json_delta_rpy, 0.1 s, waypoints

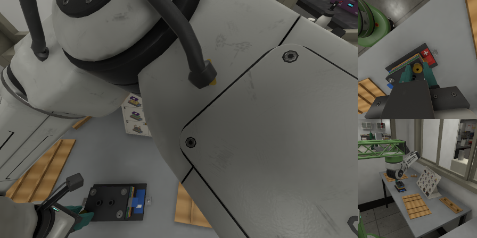R 451 464 103, 0 0 -100, 33 94 0, 31. Base. Camera 511 197 528, 52 2 -85, 3 -100 0

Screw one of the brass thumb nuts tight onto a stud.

{"arm": {"position": {"x": 0.1, "y": 0.3, "z": -0.3}, "rotation": {"roll": 0.0, "pitch": 0.1, "yaw": 54.3}}, "base": {"forward": 0.0, "left": -0.6, "turn_left": 0.0}}
